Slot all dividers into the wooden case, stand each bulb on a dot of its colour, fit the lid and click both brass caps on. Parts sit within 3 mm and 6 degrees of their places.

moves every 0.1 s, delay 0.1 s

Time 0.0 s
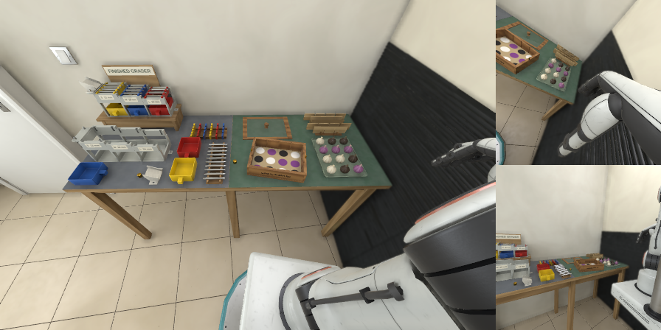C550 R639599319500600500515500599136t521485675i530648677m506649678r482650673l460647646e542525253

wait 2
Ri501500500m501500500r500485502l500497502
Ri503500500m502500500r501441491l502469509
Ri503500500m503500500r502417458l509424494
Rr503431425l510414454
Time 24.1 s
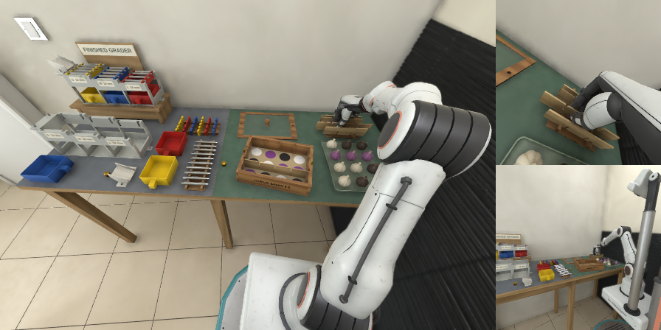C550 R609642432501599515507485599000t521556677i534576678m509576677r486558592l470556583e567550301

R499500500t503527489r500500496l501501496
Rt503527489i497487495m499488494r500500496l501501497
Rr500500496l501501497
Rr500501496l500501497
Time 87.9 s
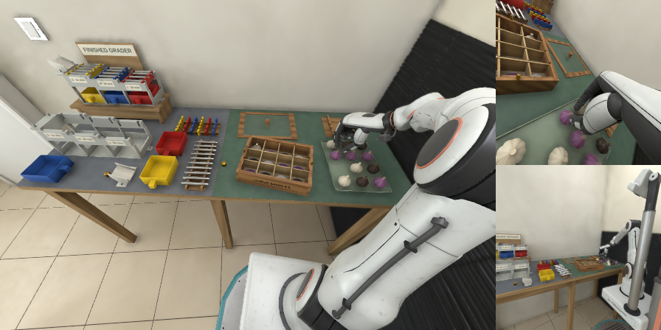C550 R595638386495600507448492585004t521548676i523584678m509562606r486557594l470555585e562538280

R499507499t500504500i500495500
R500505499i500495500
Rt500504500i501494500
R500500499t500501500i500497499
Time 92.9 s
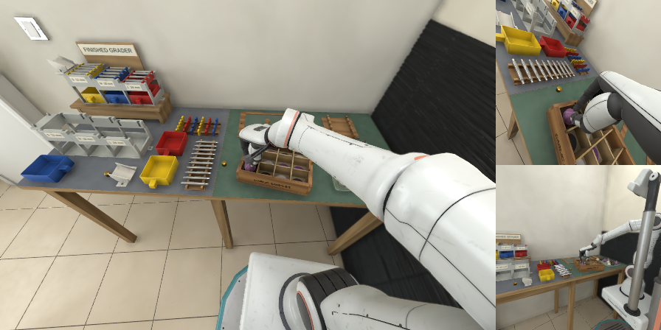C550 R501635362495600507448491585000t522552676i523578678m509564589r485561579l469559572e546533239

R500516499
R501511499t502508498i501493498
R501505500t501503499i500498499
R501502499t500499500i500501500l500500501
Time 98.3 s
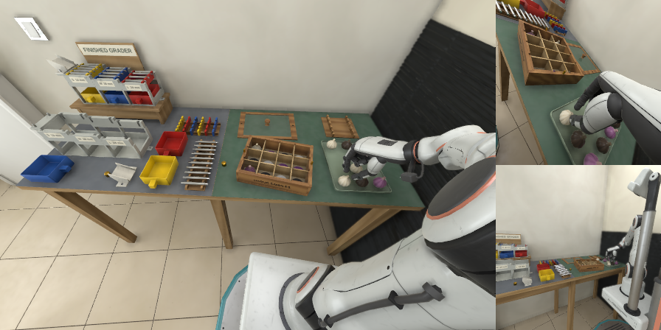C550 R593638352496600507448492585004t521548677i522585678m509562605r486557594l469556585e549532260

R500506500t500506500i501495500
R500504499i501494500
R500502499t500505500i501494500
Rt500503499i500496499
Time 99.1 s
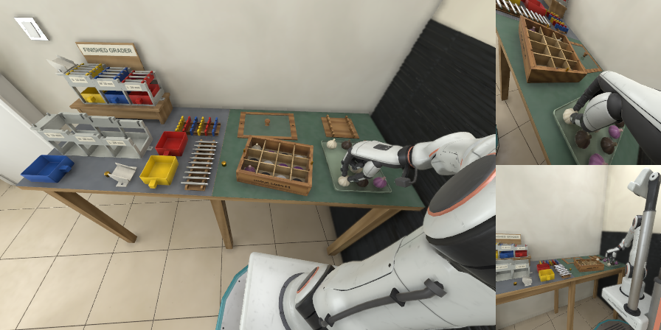C550 R593641352496600507448492585000t521553676i523580678m509561602r486557591l470556582e550532260

R499499500m500500495r500500496
R499494500r500500496l500501497
R499485500m500500496r499501496l500501497
R498472500t503512496m500500496r499501496l500501497
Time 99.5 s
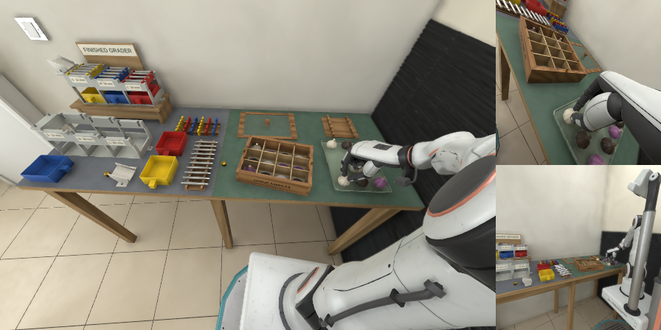C550 R593639352496600507448492585000t520554676i523580678m509561597r486557586l470557577e548532259

R493461502
R481461506m500500496r500501496l500501497
R467467510
R452481514m500501497r500502498l500501498
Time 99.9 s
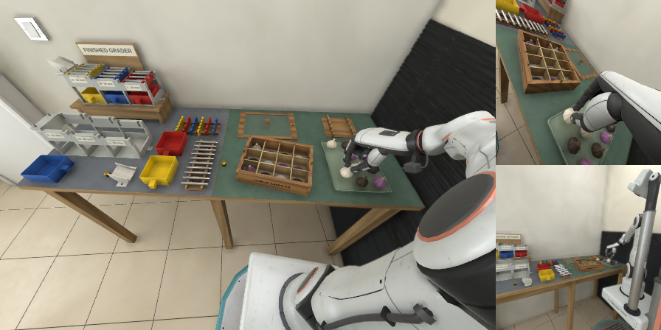C550 R587624354496600507448492585000t520554676i523580678m509562592r486558581l469559574e541532253

R441492517
R436498519m500502498r499502499
R436499519
R437500519
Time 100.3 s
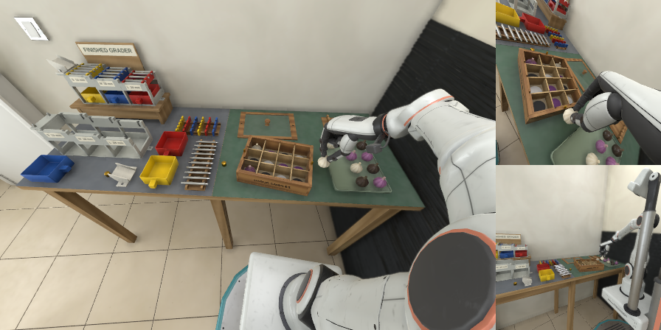C550 R562621361497600506448493585000t520554676i523580678m509564589r486560580l469560573e538533244

R436500519
R437500519
R440499518
R449500515503500502500
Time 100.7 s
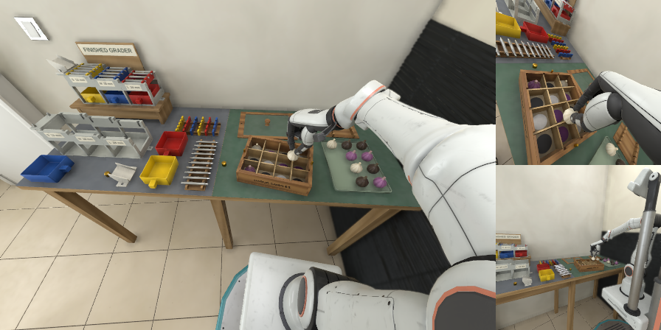C550 R535621369497600505448494585000t520554676i523580678m509564589r485560580l469560573e541533242

R460502512
R476506507
R490509503t504512496r500501499
R498507500
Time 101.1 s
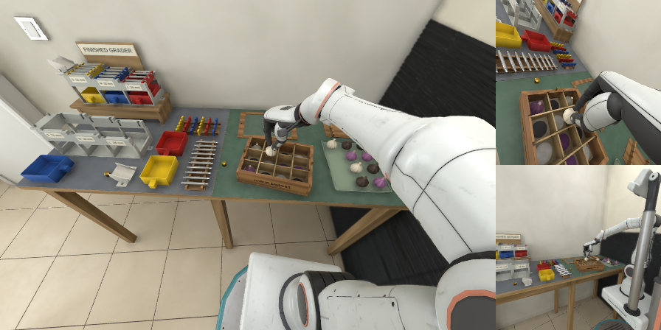C550 R520622374496600507448492585000t520554676i523580678m509564589r485560580l469560573e543532245

hold
R501500500
hold
hold
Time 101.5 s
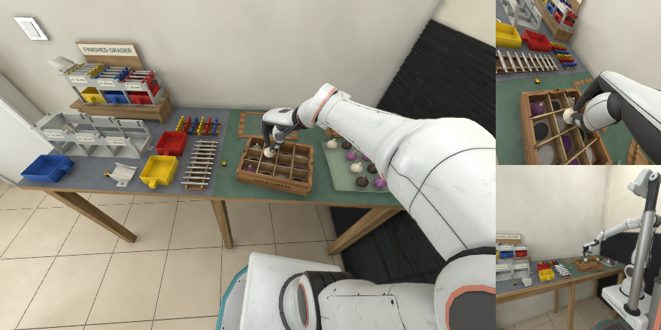C550 R520624374495600508448491585000t521553676i523579678m509564589r486561579l469560572e543532245

hold
hold
R501504499
R501510499
R501519499
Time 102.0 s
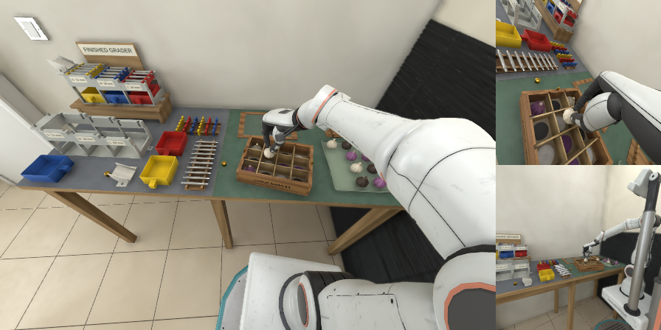C550 R520626374495600508448491585000t521553676i523579678m509564589r486561579l469560572e543532245

R501527499
R501528499
R501521500
R500515500
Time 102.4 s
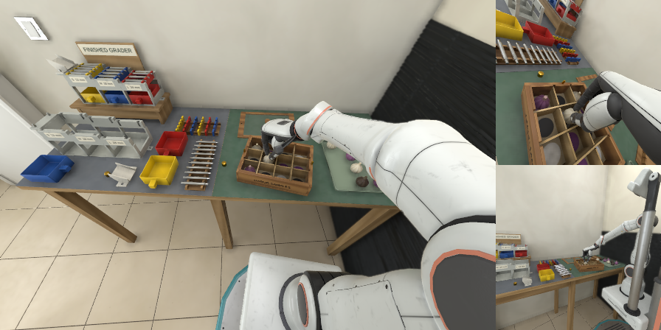C550 R520637374495600507448491585000t521553676i523579678m509564589r486561579l469560572e543532250

R500510499t503509497i501492497
R500505499t501503499i500497499
Rt500499500i500501500
Rt500498500i500501500
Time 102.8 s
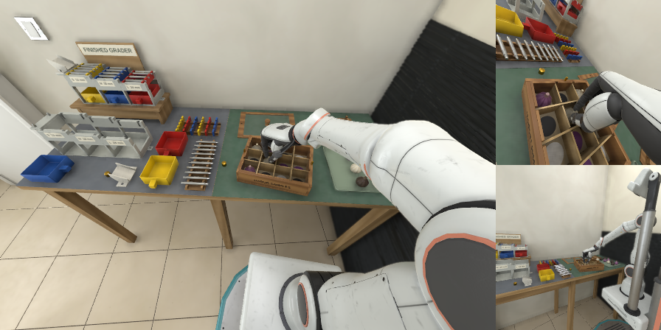C550 R520640374495600508449491585000t521553676i523581678m509564589r486561579l469560572e543532251

Rt500498500i500501500
R501501499t500497500i500502500
Ri500502500
Rt501498500
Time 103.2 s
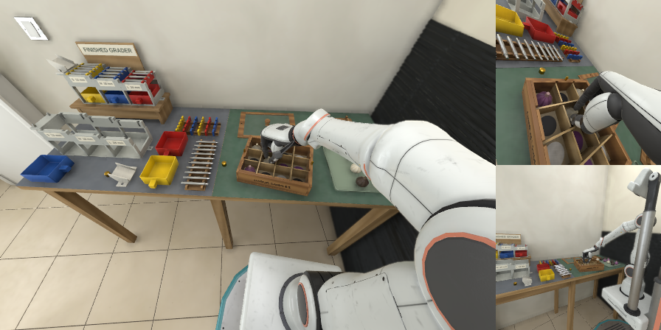C550 R520640374495600508449491585003t521550676i523583678m509564589r486561579l469560572e543532251

Rt500499500
Rt500499500m500500503r500499502l500499502
Ri499501500m500496506r501495505l501497507
Rm500499508r500497508l500498505
Rm500497507r500499505l501498507
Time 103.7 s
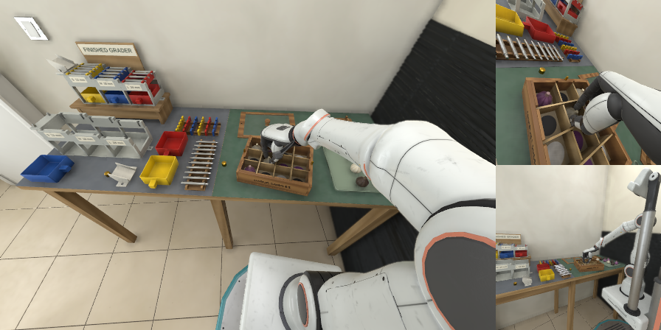C550 R520640374495600508449491585003t521548676i522585678m509561593r486557583l469557577e543532251

R500498500m499501509r500500504l501499506
R500493499r500500503l501498504
R501486499m499502505r500500503l501500502
R502478500m500500503r500500503l501500502
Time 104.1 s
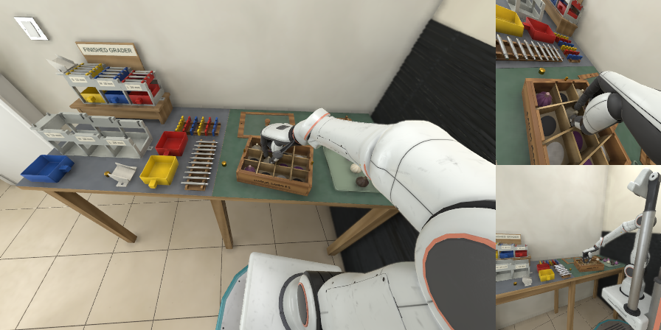C550 R520638374495600508448491585004t521548676i522585678m509562603r486557589l469555583e543532250

R505473501r500500503
R515478505r500500503
R527490509
R541497515499500500500
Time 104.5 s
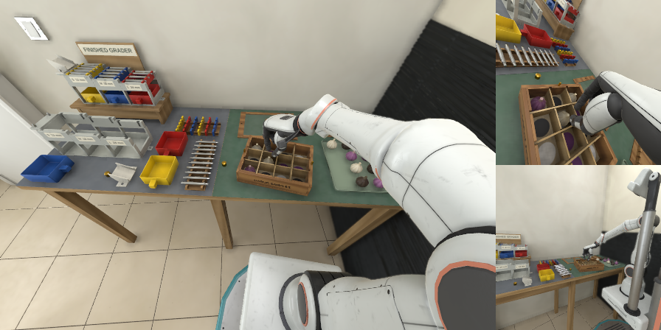C550 R525629375495600508448491585003t521548676i522585678m509562605r486557593l470556585e542532249

R551500519
R558500522
R561500522
R562500522
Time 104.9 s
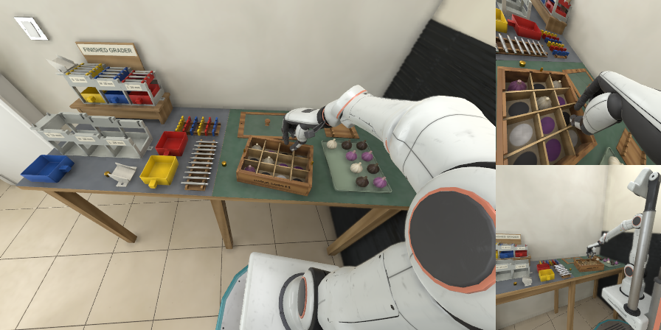C550 R547629384495600507448491585003t521548676i522585678m509562605r486557593l470556585e546532263

R561500522
R560500522
R560500521
R559500521
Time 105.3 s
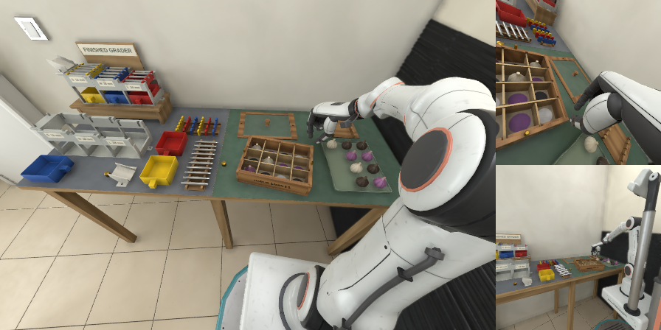C550 R573629394494600507448491585003t521548676i522585678m509562605r486557593l470556585e556536278

R556500520
R546501517
R534503512
R519506507
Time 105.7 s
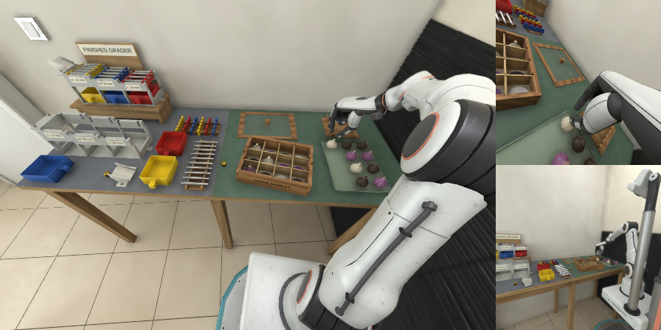C550 R595630402494600507448491585003t521548676i522585678m509562605r486557593l470556585e567543289

R508508502
R501506500
hold
hold
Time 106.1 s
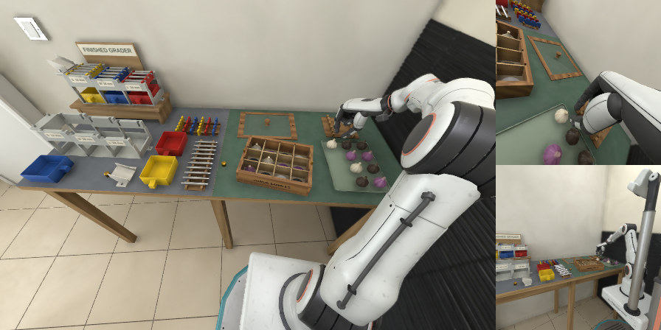C550 R599633404495600507448491585003t521548676i522585678m509562605r486557593l470556585e568544291

hold
hold
R496502499
R493506498
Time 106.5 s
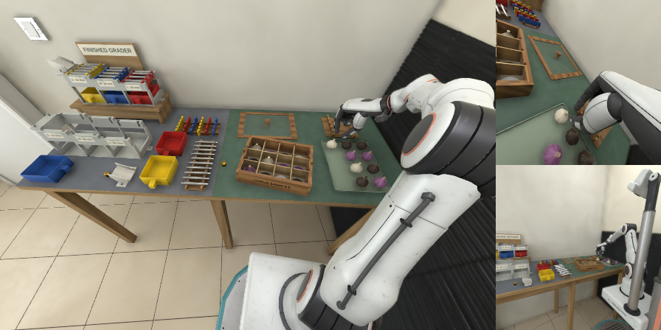C550 R599633404495600507448491585003t521548676i522585678m509562605r486557593l470556585e568544291

R491511498
R491514498
R493513497
R497509498t500501501i500497500
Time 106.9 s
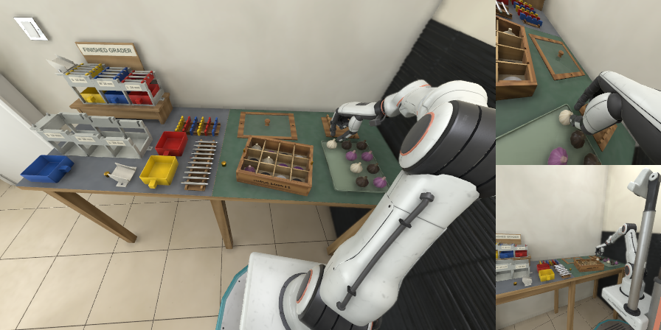C550 R595638403495600507448491585003t521548676i522585678m509562605r486557593l470556585e567544291

R499506499t501504500i501495500
R500504499i501495500
R500502499t500505500i500494500
Rt500500499i500499500
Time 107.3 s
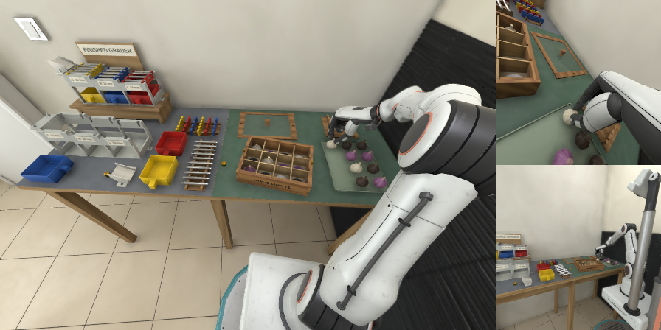C550 R595641403495600507448491585000t521551676i523580679m509562605r486557593l470556585e567544291

Rt501504499i501495498m500500499r500500499l500500499
Rt501509497i502491496m500500495r500500496l500500496
Rt501513496i502488495l501500496
Ri502489496m500500495r500500496l501501496
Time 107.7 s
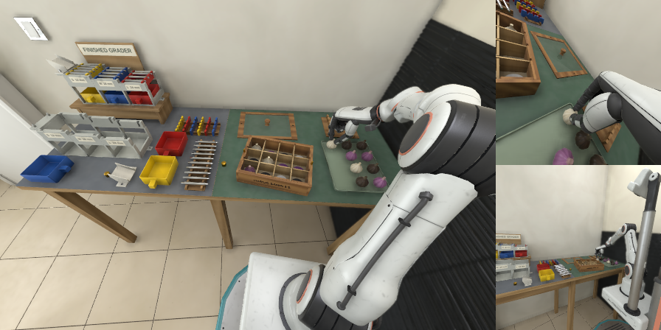C550 R595641403495600507448491585000t522552676i523579678m509562602r486557591l470556582e567544291

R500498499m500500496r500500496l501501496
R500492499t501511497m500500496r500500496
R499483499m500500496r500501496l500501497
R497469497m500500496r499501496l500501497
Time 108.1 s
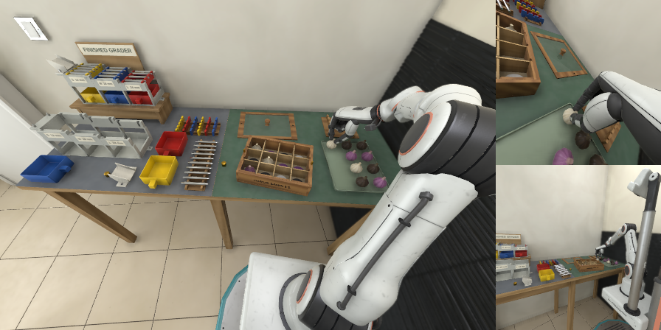C550 R595639403495600507448491585000t522552676i524579678m509562597r486557586l470557578e567543290

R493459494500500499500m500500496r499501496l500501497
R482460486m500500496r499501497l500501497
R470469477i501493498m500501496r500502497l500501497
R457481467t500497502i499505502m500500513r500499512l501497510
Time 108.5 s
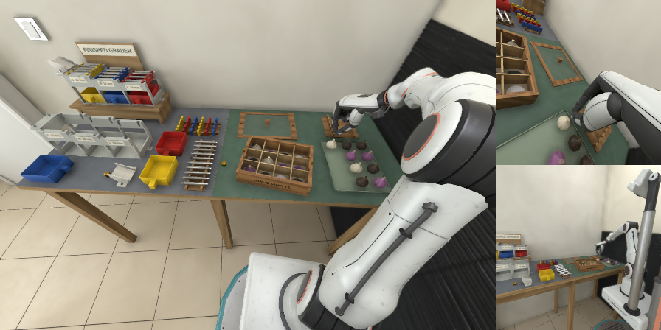C550 R590624399496600508449491585000t522557675i524574676m509562592r486558581l469558574e559538281

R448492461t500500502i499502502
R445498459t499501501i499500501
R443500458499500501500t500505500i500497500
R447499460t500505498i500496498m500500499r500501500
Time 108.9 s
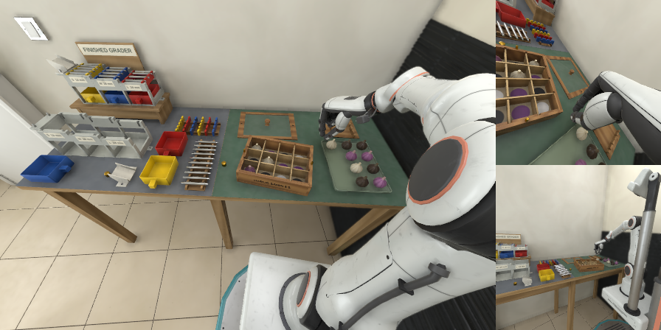C550 R568620382497600508449491585000t521556677i523576678m509562605r486557593l470555584e545532259

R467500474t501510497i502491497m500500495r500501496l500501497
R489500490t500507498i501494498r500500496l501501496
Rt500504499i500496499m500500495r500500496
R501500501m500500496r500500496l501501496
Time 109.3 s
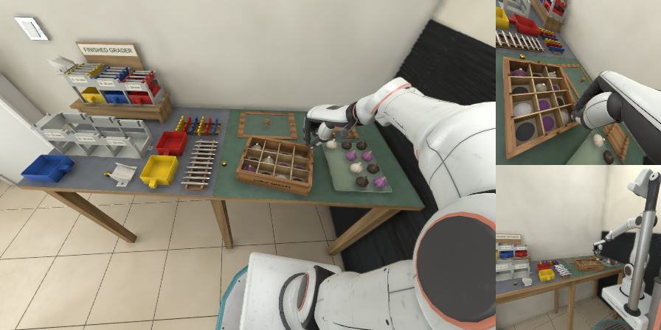C550 R556620374496600508449491586000t521558677i524575678m509562601r486557590l470556581e542532251

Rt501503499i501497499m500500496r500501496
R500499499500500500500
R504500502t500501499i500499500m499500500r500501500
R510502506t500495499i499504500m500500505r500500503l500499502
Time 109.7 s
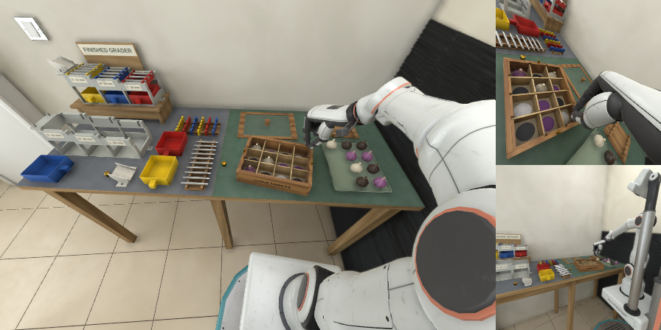C550 R556620374496600508449491585000t522558677i524576678m509562596r486558586l470557578e542532252

R520504513t500491500i499509500m500500508r500499507
R531505520t500491500i499510500m500500507r500499507l500499502
R543508528r500500503l500500502
R550510534r499500502l500500502
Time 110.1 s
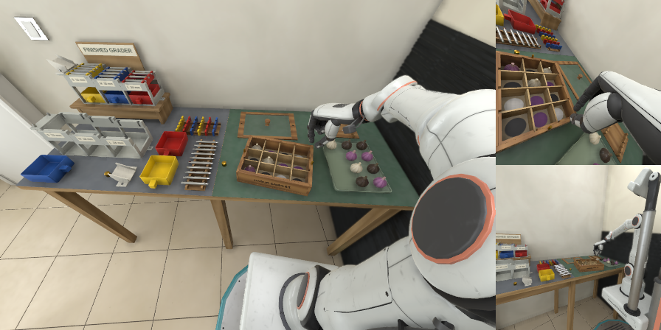C550 R567622381496600507449492585003t521549676i523584678m509562605r486557593l470556580e548533264

R554510536l500500503
R553510535r500500501
R547510531501500500500l501500502
R538510525
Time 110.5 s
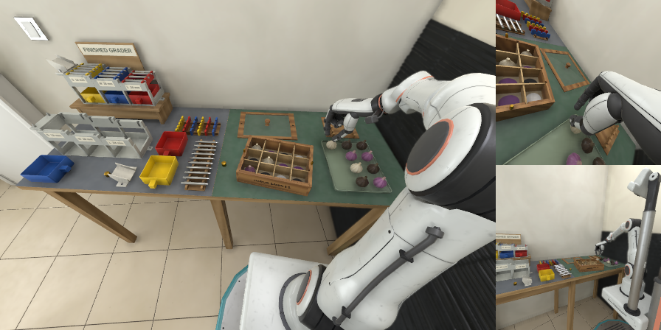C550 R589627396495600507448492585005t521548676i522586678m509562605r486557594l469556583e562540284

R524510516
R511511507
R502507501
R500503499
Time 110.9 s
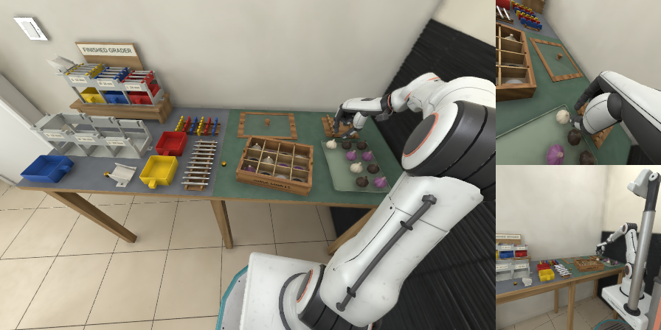C550 R598632402495600507448491585005t521548676i522586678m509562605r486557594l470556584e567543290

hold
hold
R497502500
R494506500
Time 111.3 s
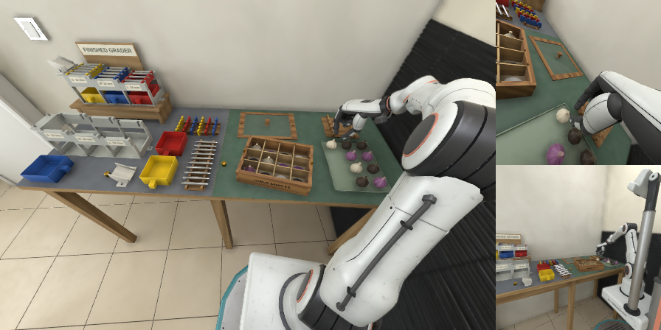C550 R598633402495600508449491585005t521548676i522586678m509562605r486557594l470556584e567543289

R492511500
R492514499
R494513499
R498509499t500501500i500498500
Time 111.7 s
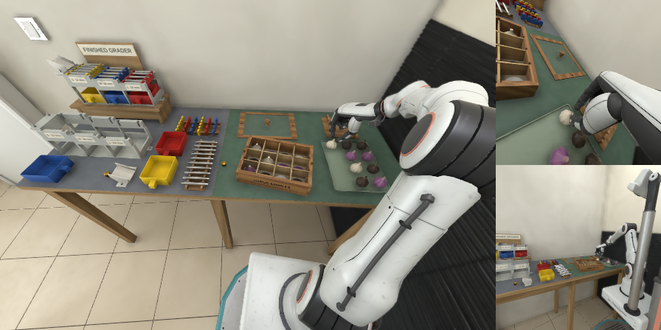C550 R595638403495600507449491585005t521548676i522586678m509562605r486557594l470556584e566543290

R500506499t500503500i500496500
R500504499i500496500
Rt500503500i500496500
Rt500503500i501496500
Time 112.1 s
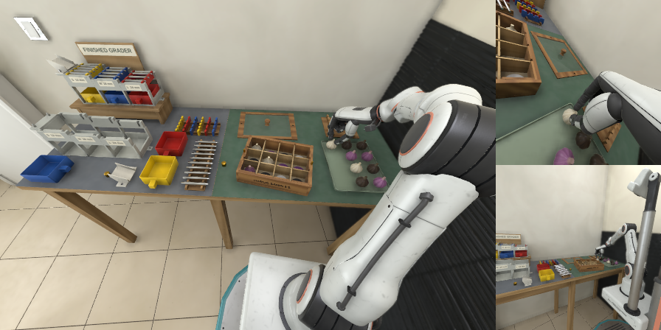C550 R595641403495600507449491585001t522550676i523582678m509562605r486557594l470556584e567544291

Ri501495500
Rt500501500i500498499
Rt501506498i501494497m500500498r500500497l500500498
Rt501511497i502489496m500500495r500500496l500500496
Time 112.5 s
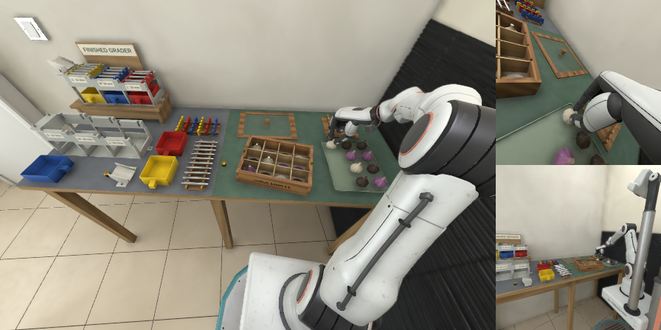C550 R595641403495600508449491585000t522551677i523580678m509562605r486557594l470556584e567544291

R500498499t501511496i502489496r500500496l501501496
R500492499t501511496i502489496m500500495r500500496l501501496
R499484498i502489496m500500496r500500496l501501497
R497470497t501512497i501489497m500500496r500500496l500501497
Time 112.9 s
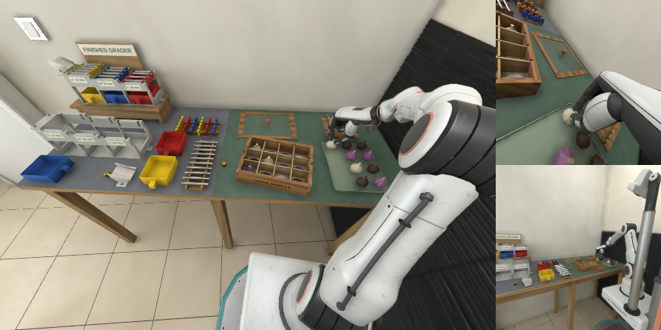C550 R595639403495600508449491585000t522552676i524578678m509562599r486557589l470557579e566543290

R493460494m500500496r500501496l500501497
R483458487m500500496r499501496l500501497
R471466478i502489496m500500496r499501496l500501497
R458481468m500500496r500501496l500501497
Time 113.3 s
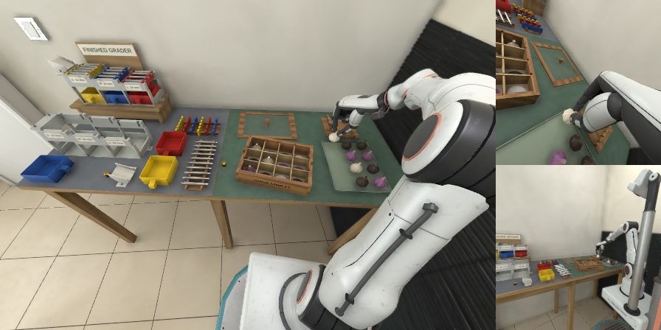C550 R590624399496600508449491585000t522552676i523578678m509563594r486558584l470558575e559538280

R448492461m500501496
R445498459r500502498
R445499459
R444500457
